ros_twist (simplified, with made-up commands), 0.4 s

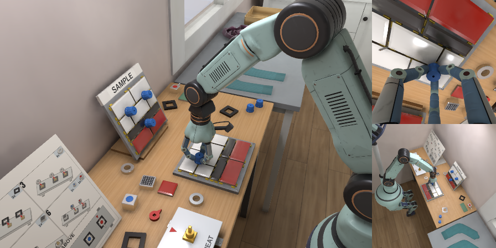R 417 -127 49, 0 0 -100, 6 100 0, 23, tips 0 -20 145, 16 10 144, -16 11 144. Base. Camera 174 550 732, 31 -73 -61, -92 -39 -1

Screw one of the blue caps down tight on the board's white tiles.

twist: {linear: {x: 0.000, y: 0.002, z: 0.000}, angular: {x: -0.01, y: 0.02, z: -2.21}}
gripper: {position: 0.008}
thumb: {thumb_x: 0.000, thumb_y: 0.000, thumb_z: 0.000}
index: {index_x: 0.000, index_y: 0.000, index_z: 0.000}
middle: {middle_x: 0.000, middle_y: 0.000, middle_z: 0.000}
cmd_vel: {linear: {x: 0.000, y: 0.000}, angular: {z: 0.000}}
